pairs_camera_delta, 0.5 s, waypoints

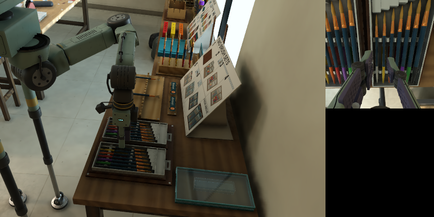R -137 107 907, -9 80 59, -5 58 -81, 26. Base. Camera 1517, 10 -79 -61

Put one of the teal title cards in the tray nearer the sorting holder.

position x=+61 y=-54 z=+80 rotation rx=+0.6 ry=-0.1 rz=+0.1 grip=+66 | base forward=+0 left=+0 turn_left=+0.0
